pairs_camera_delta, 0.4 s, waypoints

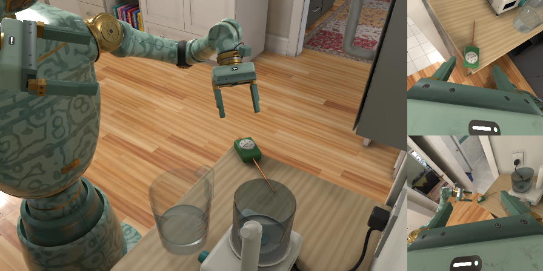R -192 -120 585, 89 3 46, 26 79 -55, 110. L 94 -66 948, 17 98 -10, -98 15 -16, 84. Camera 642, -2 -78 -62

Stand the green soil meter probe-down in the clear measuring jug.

R: position x=+0 y=+0 z=+0 rotation rx=+0.0 ry=+0.0 rz=-0.1 | L: position x=+16 y=+85 z=+26 rotation rx=+4.2 ry=-5.6 rz=-1.9
